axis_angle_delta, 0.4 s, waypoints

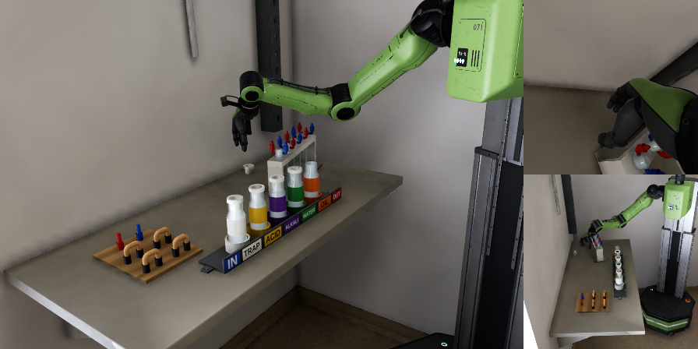R 482 -540 950, 0 0 -100, -12 -99 0, 52, tips 15 14 124, 24 80 125, 6 80 125, -10 40 66. Base. Camera 942 805 1344, -34 -88 -33, -93 38 -4

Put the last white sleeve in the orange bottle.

position: -0.2 -0.3 -6.8; rotation: -0.03 0.02 -1.00 1.0; gripper: 5.2; thumb: 0.0 0.0 0.0; index: 0.0 0.0 0.0; middle: 0.0 0.0 0.0; ring: 0.0 0.0 -0.1
base: 0.0 0.0 0.0
